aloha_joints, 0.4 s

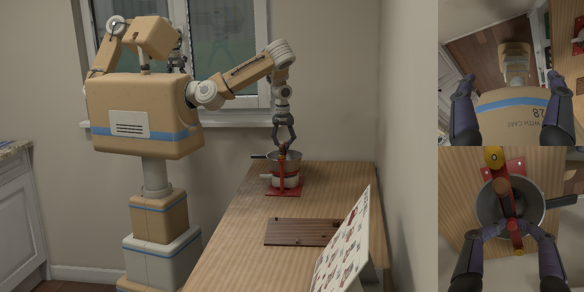R joints -35 126 17 115 -54 16 47, 329 -441 183, 3 1 -100, 1 100 1, 11, tips 0 -13 145, 0 15 145. L joints 151 -2 -103 92 -71 60 -83, 280 39 422, 0 0 -100, 0 -100 0, 126, tips 0 75 146, 0 -74 147. Torso joints 561. Base. Camera -1490 -1182 783, 83 48 -29, 48 -87 -7
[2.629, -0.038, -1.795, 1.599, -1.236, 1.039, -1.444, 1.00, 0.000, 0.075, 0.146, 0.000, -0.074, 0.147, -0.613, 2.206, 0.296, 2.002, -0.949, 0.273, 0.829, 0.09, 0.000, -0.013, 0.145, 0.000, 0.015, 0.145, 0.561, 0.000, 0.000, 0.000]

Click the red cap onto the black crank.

[2.631, -0.039, -1.797, 1.596, -1.237, 1.042, -1.447, 1.00, 0.000, 0.075, 0.146, 0.000, -0.074, 0.147, -0.612, 2.205, 0.291, 1.999, -0.950, 0.278, 0.825, 0.00, 0.000, 0.011, 0.131, 0.000, -0.021, 0.124, 0.560, 0.000, 0.000, 0.000]
